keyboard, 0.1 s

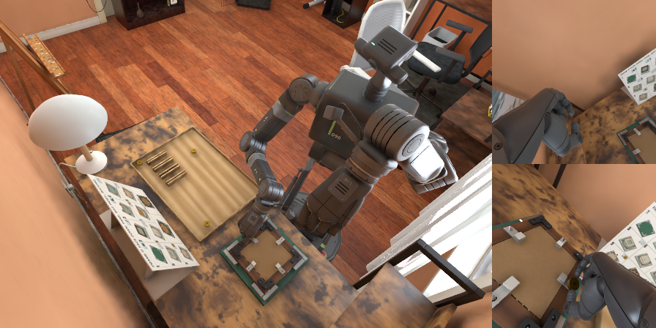R 111 1090 451, 0 100 0, -62 0 -79, 17, tips 16 24 106, 17 68 107, 7 44 69, -10 40 60, -22 40 55. L 176 524 258, 0 100 0, 75 0 66, 6, tips 17 -32 106, 18 -62 108, 6 -43 74, -10 -41 66, -22 -39 59. Base. Camera 1145, 7 81 59, 100 -8 0

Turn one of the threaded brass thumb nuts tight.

R> q12 x1 middle 0 -1 1 L> a1 w1 x1
